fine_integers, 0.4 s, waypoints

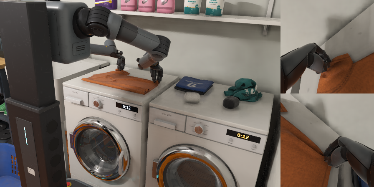R 671 -210 22, 3 1 -100, 100 1 3, 0, tips 16 43 121, 24 57 124, 6 59 124, -13 52 121. L 752 112 32, 4 1 -100, -100 -1 -4, 0, tips 17 -45 121, 24 -56 124, 6 -55 123, -13 -52 121. Base. Camera -765 -881 547, 82 44 -36, 49 -87 3
67130,-21007,2195,22012,22221,393,0,1580,4315,12082,2439,5692,12436,560,5893,12426,-1300,5188,12110,75186,11184,3164,-22069,21914,-363,0,1664,-4469,12056,2434,-5626,12405,560,-5520,12324,-1301,-5201,12129,0,0,0

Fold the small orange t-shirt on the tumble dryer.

66648,-20965,3580,21589,21800,1228,0,2105,6987,10664,2245,3564,11453,560,4713,11910,-1317,5172,12110,72334,11140,7378,-21585,21555,-1236,0,2164,-7123,10588,2234,-3679,11494,560,-4716,11924,-1304,-5136,12128,-4,0,4
